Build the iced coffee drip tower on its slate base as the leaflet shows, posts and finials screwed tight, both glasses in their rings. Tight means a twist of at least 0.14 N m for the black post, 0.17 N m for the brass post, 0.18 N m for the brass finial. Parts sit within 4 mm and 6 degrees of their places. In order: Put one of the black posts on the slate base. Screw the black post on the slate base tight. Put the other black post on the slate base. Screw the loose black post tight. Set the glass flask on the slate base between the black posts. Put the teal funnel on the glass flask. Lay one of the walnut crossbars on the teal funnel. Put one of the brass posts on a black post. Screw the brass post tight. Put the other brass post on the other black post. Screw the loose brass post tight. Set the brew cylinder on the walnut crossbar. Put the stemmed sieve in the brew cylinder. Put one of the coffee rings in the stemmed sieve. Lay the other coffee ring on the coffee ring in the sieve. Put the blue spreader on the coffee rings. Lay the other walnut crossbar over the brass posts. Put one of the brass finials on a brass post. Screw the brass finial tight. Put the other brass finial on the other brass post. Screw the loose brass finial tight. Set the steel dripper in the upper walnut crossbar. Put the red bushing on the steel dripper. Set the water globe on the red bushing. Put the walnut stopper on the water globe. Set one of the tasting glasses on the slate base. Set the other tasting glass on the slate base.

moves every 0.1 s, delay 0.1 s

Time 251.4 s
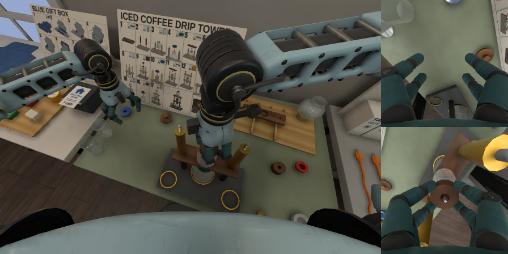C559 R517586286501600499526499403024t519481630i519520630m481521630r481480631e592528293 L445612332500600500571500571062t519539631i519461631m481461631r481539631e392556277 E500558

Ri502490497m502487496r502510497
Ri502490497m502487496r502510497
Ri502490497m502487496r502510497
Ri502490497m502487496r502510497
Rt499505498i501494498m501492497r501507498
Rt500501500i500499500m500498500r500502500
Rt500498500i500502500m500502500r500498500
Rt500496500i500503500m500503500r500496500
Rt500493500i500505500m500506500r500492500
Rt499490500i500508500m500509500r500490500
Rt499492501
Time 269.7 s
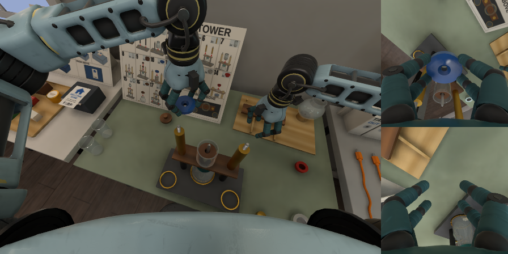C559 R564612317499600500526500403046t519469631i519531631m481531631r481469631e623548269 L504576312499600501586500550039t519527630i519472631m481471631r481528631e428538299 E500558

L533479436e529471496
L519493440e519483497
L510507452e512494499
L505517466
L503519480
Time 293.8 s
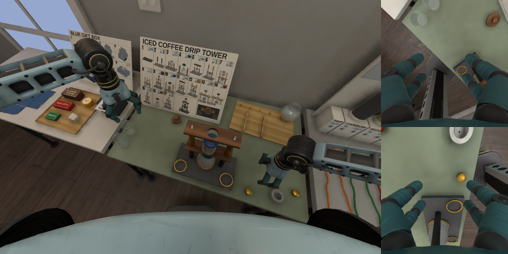C559 R579652287500600500471500404067t519459631i519542631m481541631r481459631e631557246 L445612332500600500586500550062t519539631i519461631m481461631r481539631e392551277 E500558

hold
hold
hold
hold
hold
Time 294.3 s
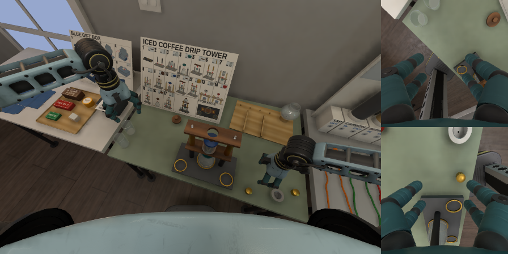C559 R579652287500600500471499404067t519459631i519542631m481541631r481459631e631557247 L445612332500600499587500550062t519539631i519461631m481461631r481539631e392551277 E500558

hold
R511505495500495500500t500498500i500502500m500502500r500498500
R523513491500489500500
R541523484500480500500r500498500
R555532478500471500500
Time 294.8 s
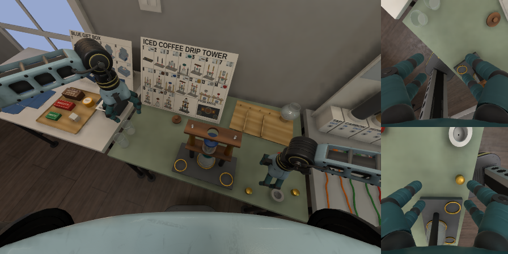C559 R583654286499600499478499402070t519457631i519543631m481543631r481458631e632557243 L445612333500600499587500550062t519539631i519461631m481461631r481539631e392551277 E500558

R566538474501464500500
R572540473501461500500
R569538474501463499500
R562533477501467499500
R549526481501473499500
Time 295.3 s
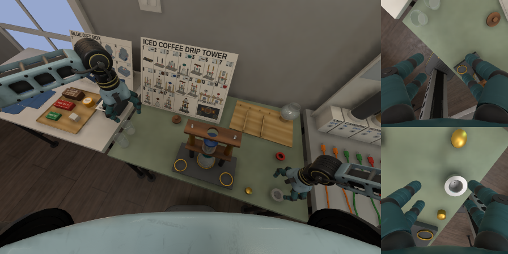C559 R609670277499600500525500403071t519457631i519543631m481543631r481457631e632555235 L445612333500600500587500550062t519539631i519461631m481461631r481539631e392551278 E500558

R536519486501479499500
R521511491501487499500
R510504496500493499500
R503501498
hold
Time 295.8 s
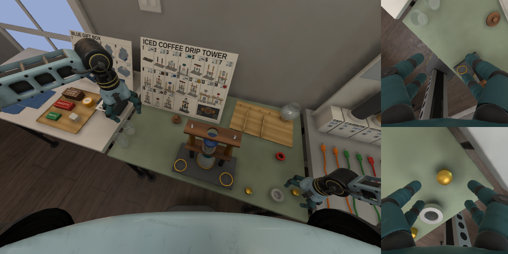C559 R621676272500600500547500412071t519457631i519543631m481543631r481457631e632555235 L445612333500600500587500550062t519539631i519461631m481461631r481539631e392551278 E500558

hold
hold
R499511500t500513500i500488500m500488500r500512500
R498522500
R498526500t500512500i500488500m500488500r500512500
R498521500t500512500i500488500m500488500r500512500
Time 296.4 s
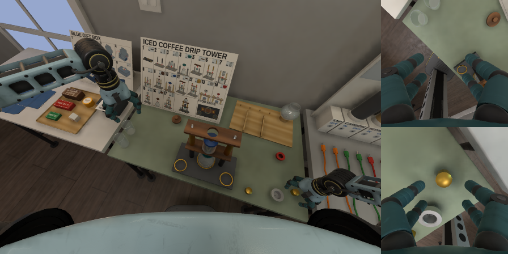C559 R621680273500600500548500412051t519468631i519534631m481534631r481466631e632558240 L445612333500600500587500550062t519539631i519461631m481461631r481539631e392551278 E500558

R499512499t500512500i500488500m500488500r500512500
Rt500512500i500487500m500487500r500512500
Rt500510500i500487500m500488500r500512500
Rt500507497i500488496m500489496r500511496
Rt500518491i500472486m500474487r500526487
